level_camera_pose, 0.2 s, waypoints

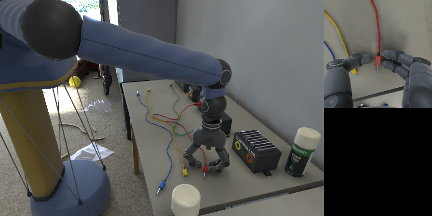R 163 562 592, 0 100 0, 98 0 -20, 22, tips 0 -23 158, 15 22 160, -15 22 160. Base. Camera 571, 0 47 88, 100 -1 0
R541641398500600500598500480022t500500500i500500500m500500500 B500500500

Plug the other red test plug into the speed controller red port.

R541642398500600500598500480023t500500501i500500501m500500501
